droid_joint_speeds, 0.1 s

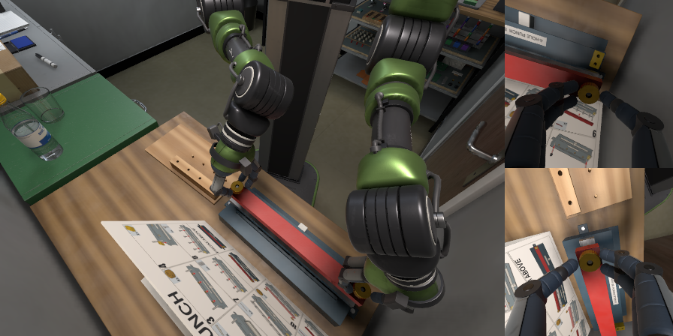R joints -35 4 95 -35 -82 -115, 471 -21 130, -3 2 -100, -86 51 3, 29, tips 0 -23 145, 12 23 147, -12 23 147. L joints -2 19 76 -37 -87 -101, 596 269 131, 0 -4 -100, 21 98 -4, 29, tips 0 24 145, 12 -22 147, -12 -23 147. Torso joints 812. Base. Camera 733 97 604, -55 -17 -82, -33 95 2

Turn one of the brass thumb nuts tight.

[0.19, -0.17, 0.20, 0.91, 0.71, -1.79, 0.76, 0.000, 0.000, 0.000, 0.000, 0.000, 0.000, 0.000, 0.000, 0.000, 0.04, 0.32, -0.49, 0.21, -0.85, 1.44, 0.77, 0.000, 0.000, 0.000, 0.000, 0.000, 0.000, 0.000, 0.000, 0.000, 0.000, 0.000, 0.000, 0.00]
